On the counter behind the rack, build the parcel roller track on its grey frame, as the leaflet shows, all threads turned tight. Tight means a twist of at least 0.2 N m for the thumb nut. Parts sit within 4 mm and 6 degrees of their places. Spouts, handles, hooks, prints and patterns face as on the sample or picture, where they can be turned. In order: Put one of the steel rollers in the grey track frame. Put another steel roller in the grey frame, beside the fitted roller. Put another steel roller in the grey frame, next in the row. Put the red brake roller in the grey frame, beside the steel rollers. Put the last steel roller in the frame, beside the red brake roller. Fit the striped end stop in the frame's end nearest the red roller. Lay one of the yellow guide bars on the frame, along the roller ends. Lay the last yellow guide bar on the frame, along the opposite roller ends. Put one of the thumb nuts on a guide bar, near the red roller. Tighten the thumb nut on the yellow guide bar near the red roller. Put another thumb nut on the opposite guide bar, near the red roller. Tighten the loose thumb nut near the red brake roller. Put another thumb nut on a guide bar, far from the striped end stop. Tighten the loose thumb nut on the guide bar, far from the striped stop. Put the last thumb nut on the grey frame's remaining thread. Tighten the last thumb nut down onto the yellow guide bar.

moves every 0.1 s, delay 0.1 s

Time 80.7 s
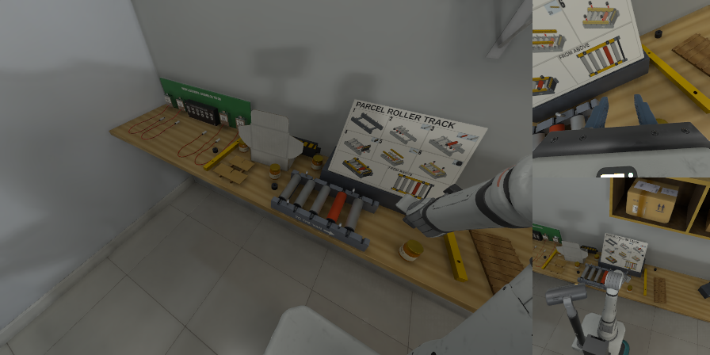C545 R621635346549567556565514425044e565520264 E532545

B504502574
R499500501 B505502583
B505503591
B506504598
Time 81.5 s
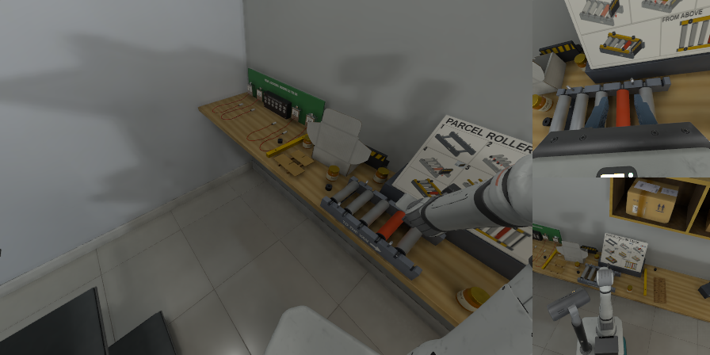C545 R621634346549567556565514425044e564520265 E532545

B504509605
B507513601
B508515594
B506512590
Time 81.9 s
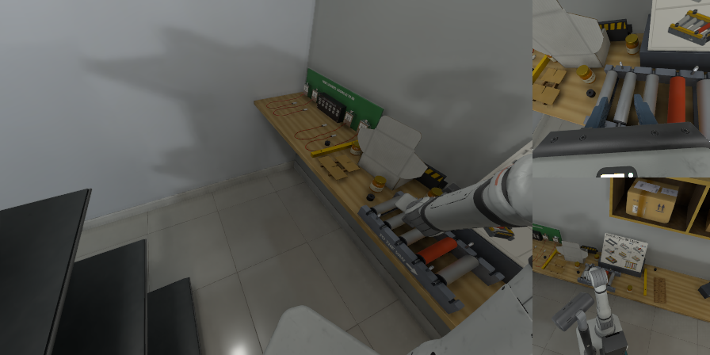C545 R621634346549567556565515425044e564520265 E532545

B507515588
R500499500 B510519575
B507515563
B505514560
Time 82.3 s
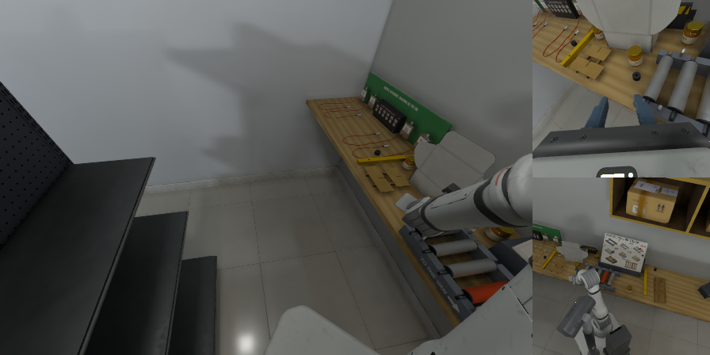C545 R621634346549567556565514425044e564520266 E532545

R501498496 B507519548
B504518540
B502517536
R501497495 B502519528
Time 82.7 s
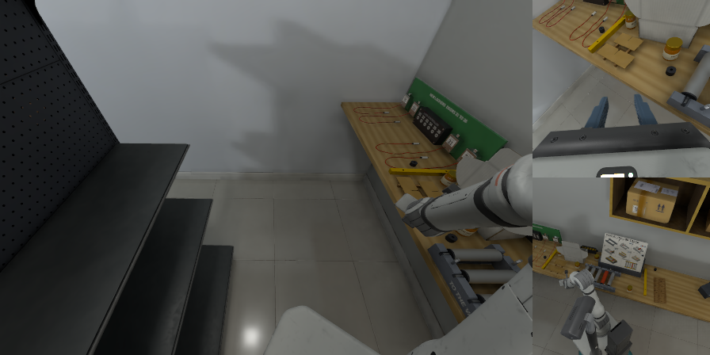C546 R621635345549567555565514425044e565520263 E532545

B500520521
B499519514
R502498497 B501520510
B508521510
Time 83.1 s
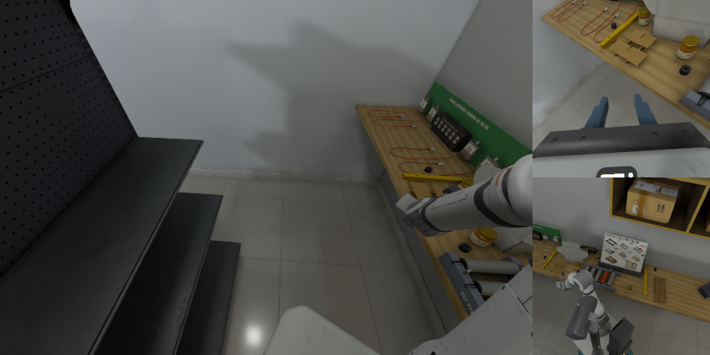C545 R621635346549567556565514425044e565520265 E532545

B518520513
B529520514
B536519517
R500501501 B541518522
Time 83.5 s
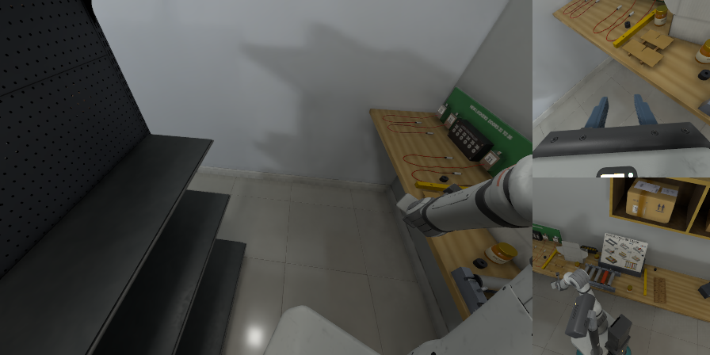C545 R621634346549567556565514425044e565520265 E532545

B543518527
B543519530
B540519529
B535519524
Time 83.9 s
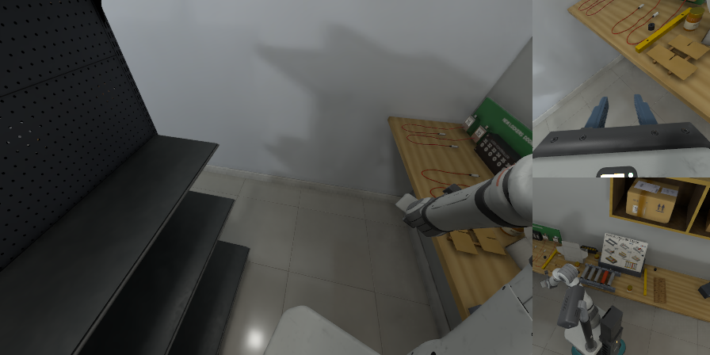C545 R621635346549567556565514425044e565520264 E532545

B526520516
B516520506
hold
hold
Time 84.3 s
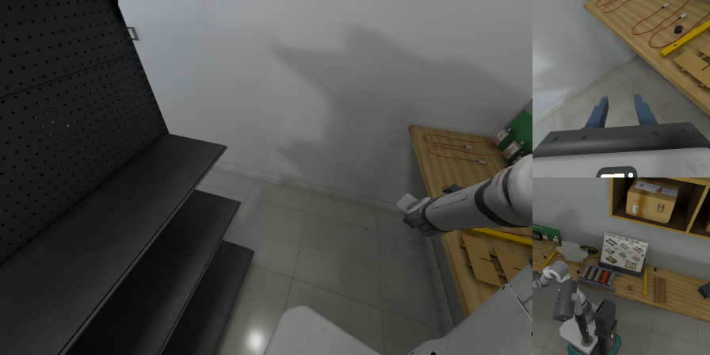C545 R621635346549567555565514425044e565520264 E532545

R500499498
hold
R500500500
hold
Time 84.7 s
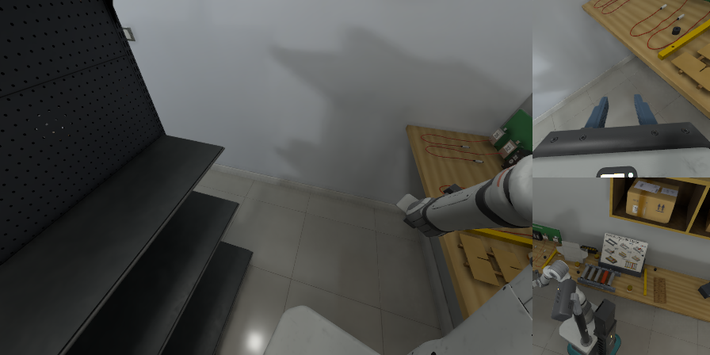C545 R621635345549567556565514425044e565520264 E532545

hold
hold
B500500500 E499500
E487499
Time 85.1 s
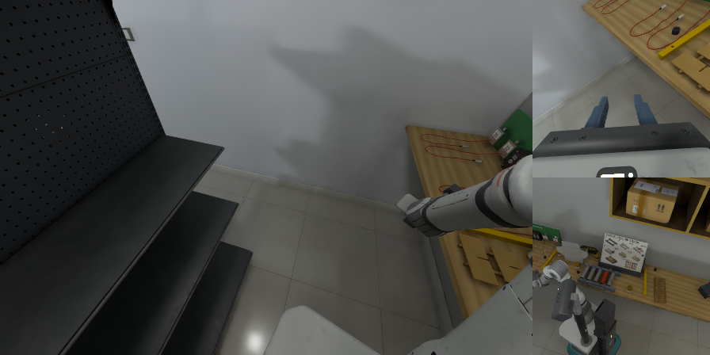C545 R621635346549567556565514425044e565520264 E532545

E466498
R498499499 E437496
E408494
E381493
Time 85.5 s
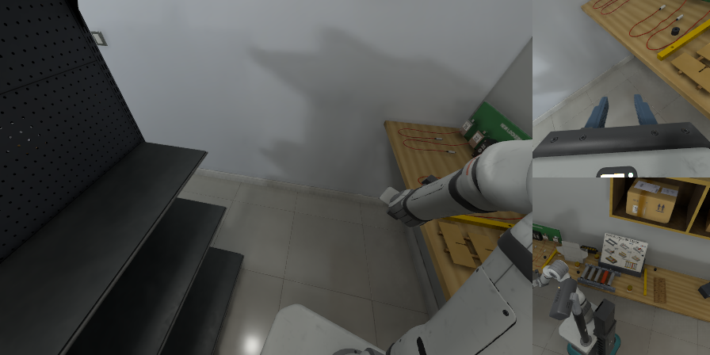C545 R606635359542567561574514434044e560520272 E525545

R500500501 E359491
R499499500 E344490
E336490
E334490
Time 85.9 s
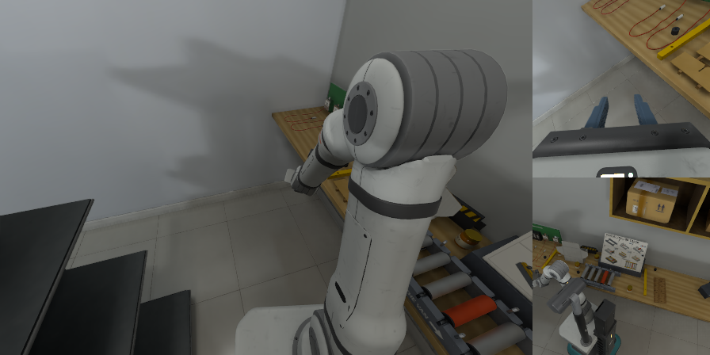C543 R519635395503567574598514484044e527521297 E492543

E340490
E353491
E373492
E398494
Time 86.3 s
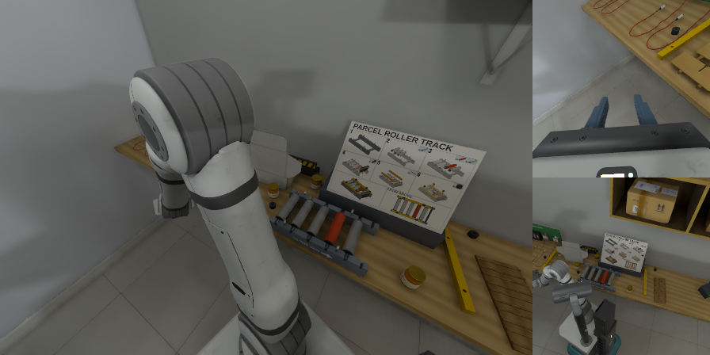C540 R406636367454567558585514551044e477522298 E452540

E428496
hold
hold
hold
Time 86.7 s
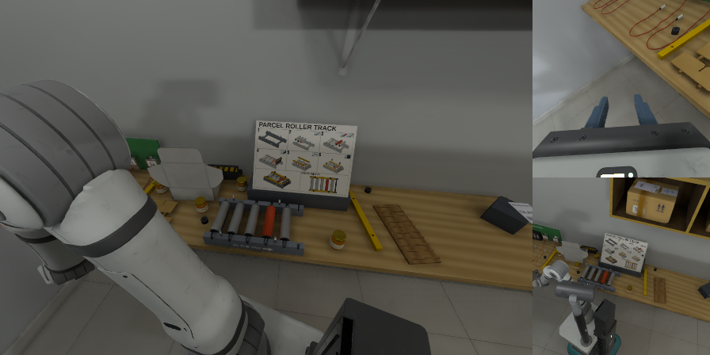C539 R362637324436567538561514578044e453522284 E431539

hold
hold
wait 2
R502497506500500499491
R505492513501500498500
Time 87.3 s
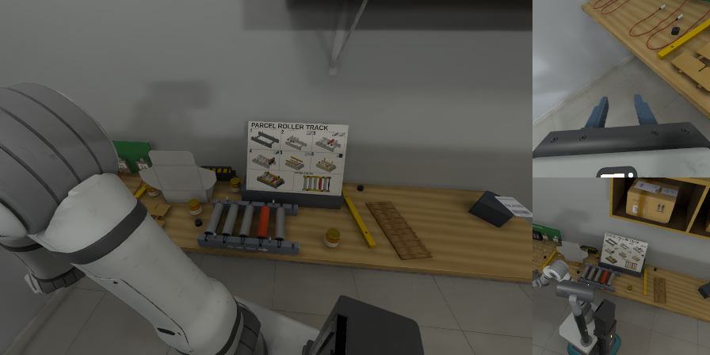C539 R361637321435567536559514579044e452522283 E430539

R510486522502499497500
R513481531502499496500
R516478538502499495500
R518477542503499495500
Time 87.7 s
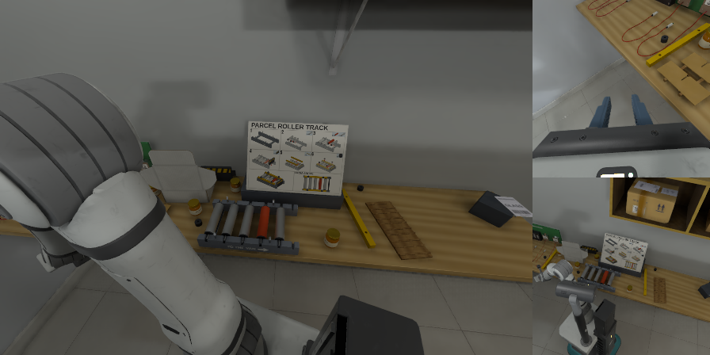C539 R364631330438569537559510580035e458521284 E430539

R519476544503499495500
R519476544502499495500
R519477544501499496500
R520478545501498496500
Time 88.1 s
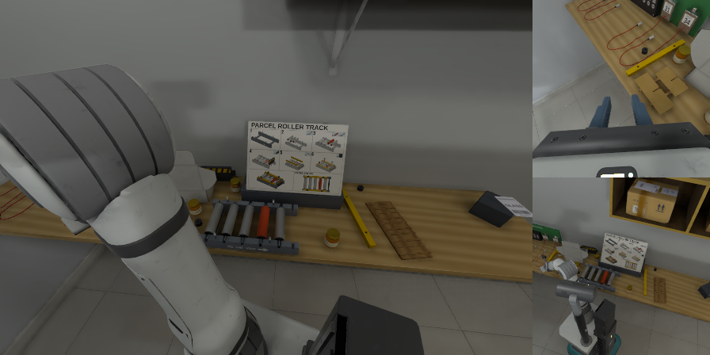C539 R372621348442572538558503582035e466519285 E430539

R521479545501497496500
R521479544501498497500
R521480544501498497500
R522481544501497498500
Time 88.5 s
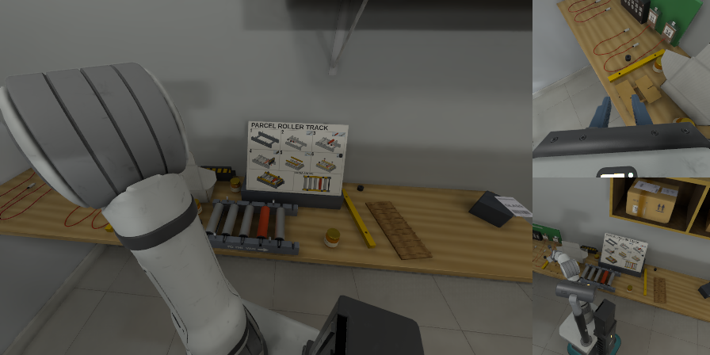C539 R382610370445575536554499584035e469519287 E430539

R522482544501496498500
R522482544501496498500
R522482544501496498500
R523483544501496499500
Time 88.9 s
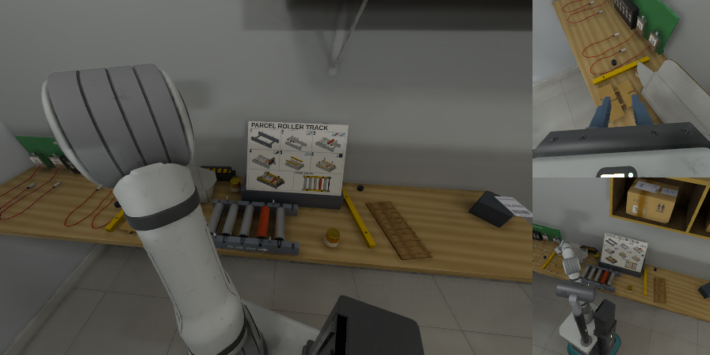C539 R391603387445576534549497587035e469520294 E430539

R524485544501496499500
R525486544500496498500
R525488545500495497500
R525491545501495497500
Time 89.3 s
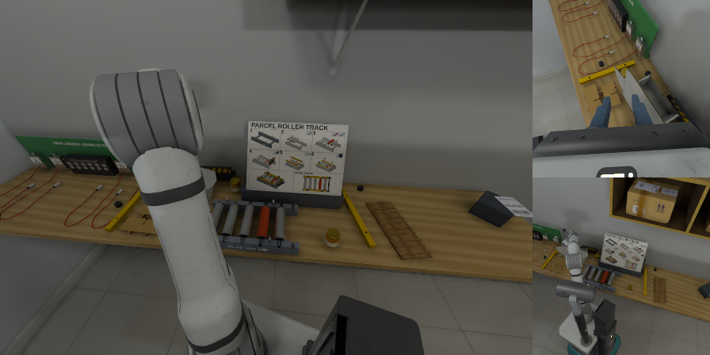C539 R403595409445578530543496590035e468523305 E430539

R526495545502495497500
R528500544502494496500
R529509541501494495500
R530518538502494495500
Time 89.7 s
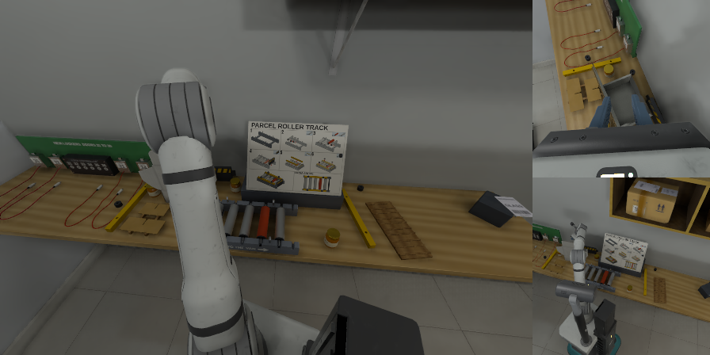C539 R416594428447580526534492594035e468530321 E430539

R530527533503494494500
R529534528503494493500
R528540523503494493500
R527542520503494492500
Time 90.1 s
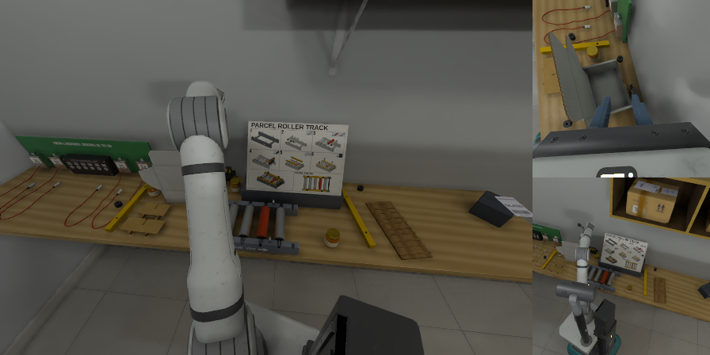C539 R429607442452584524524486596035e470539335 E430539

R527542518504494492500
R527543518505494492500
R526541517505494492500
R523537516505495493500
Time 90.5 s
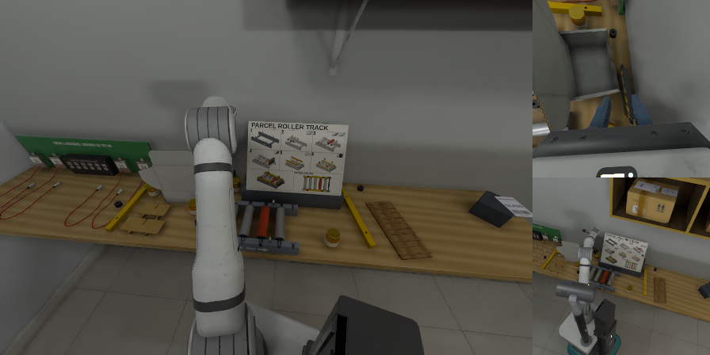C539 R441626450460588525512478597035e473547345 E430539

R518529512505496495500
R513521508504497496500
R508512505
R504506503501499498500
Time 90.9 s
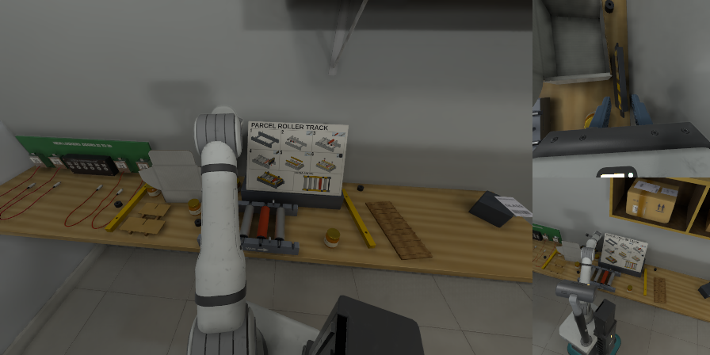C539 R447637454464589528505472596035e474552350 E430539

hold
hold
R500500500
hold
hold
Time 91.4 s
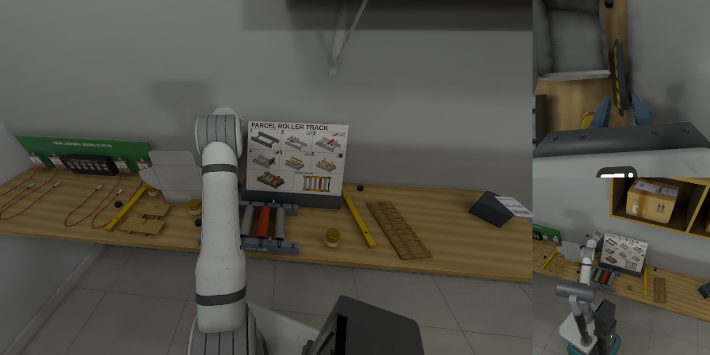C539 R449639455466589529504471596035e475553351 E430539

hold
R498506501
R495513503500501501500
R492521506
R490525508
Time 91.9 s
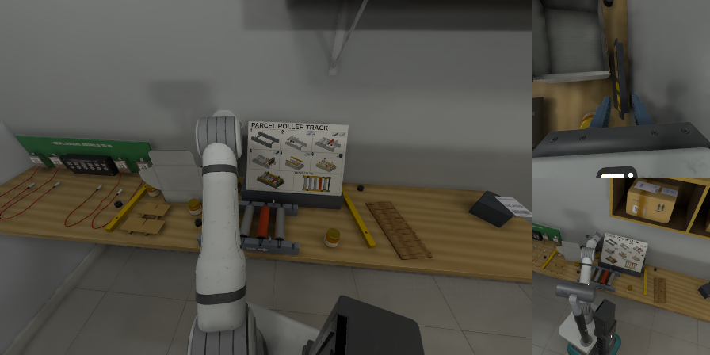C539 R447643456465589529505471596035e474555352 E430539

R490527508
R490525508
R492520506
R495514505
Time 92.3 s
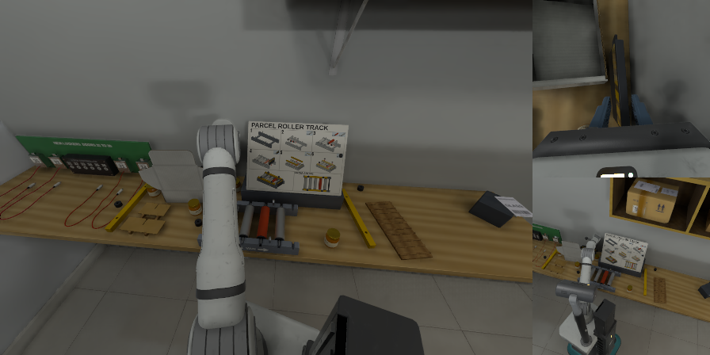C539 R443654460465589529505471596035e472562357 E430539

R497509503
R498505502
hold
hold
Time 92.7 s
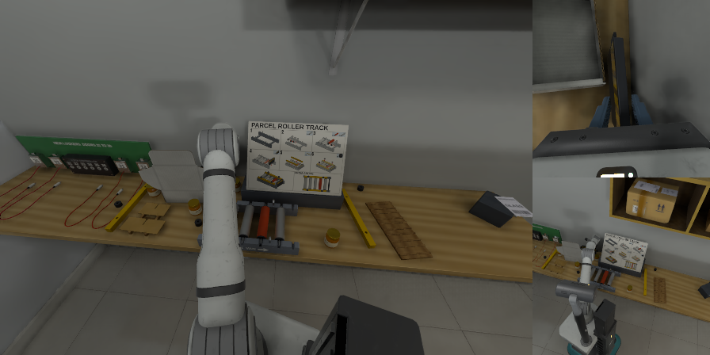C539 R442658461465589529505471596035e471565359 E430539

R500500500
hold
R500500500500500500466
hold
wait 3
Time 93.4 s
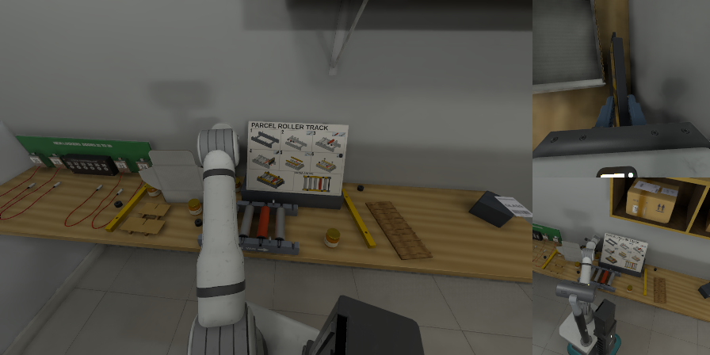C539 R441657461465589529505471596019e471565360 E430539

hold
hold
hold
R500493500
R500483499
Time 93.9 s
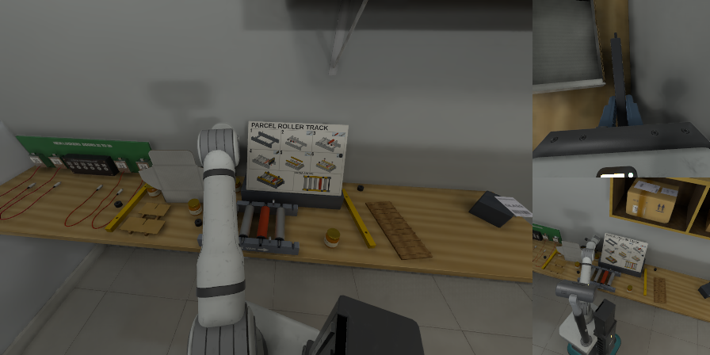C539 R442658461465589529505471596015e471565360 E430539

R502469498500504501500
R505458494499508502500
R508452488497512503500
R511449483496515504500
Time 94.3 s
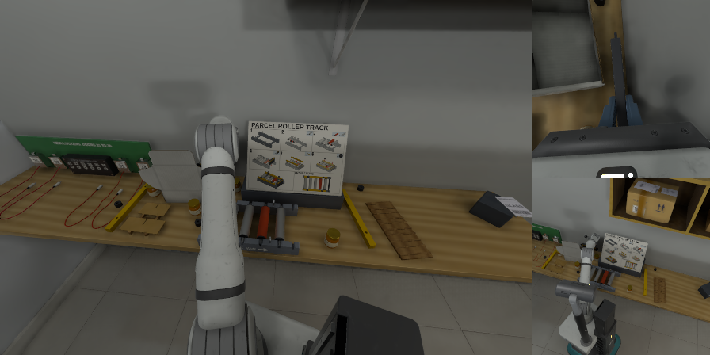C539 R443646460466589530511472595015e472559355 E430539

R514451476495516505500
R516455470495516506500
R517460466494515506500
R519464463493513505500
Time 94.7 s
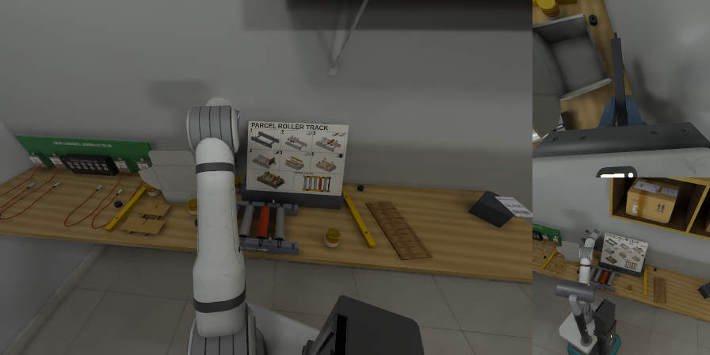C539 R448625450467589532535480592015e475544342 E430539

R524469462494514504500
R530473463495515504500
R536480464496516504500
R540486465497517503500
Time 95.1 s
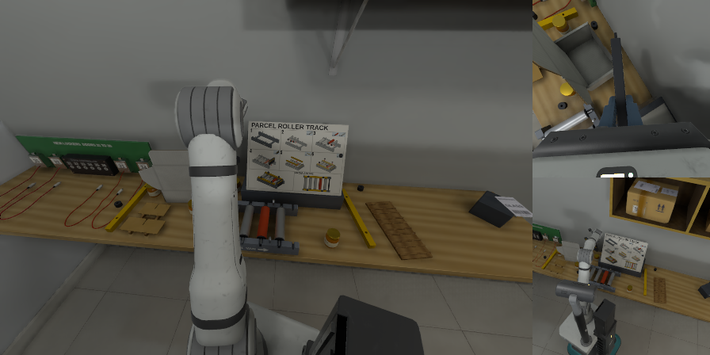C539 R458611434467589532555491583015e479531325 E430539

R540492463498517503500
R539497461499516502500
R537502459498516502500
R536506458498516502500
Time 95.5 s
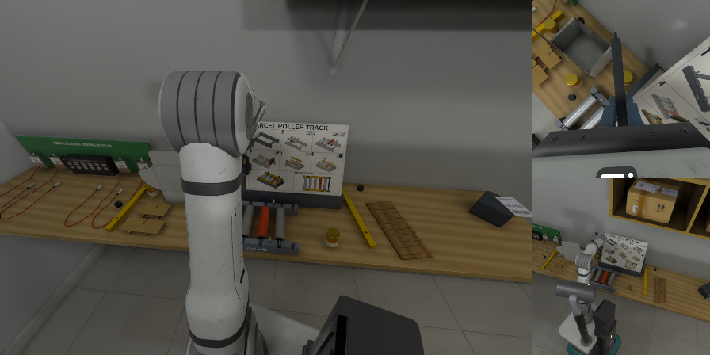C539 R475607417472589537575496566015e484523308 E430539

R536511460498516502500
R537515462497516501500
R539519465498517501500
R540521467498518501500
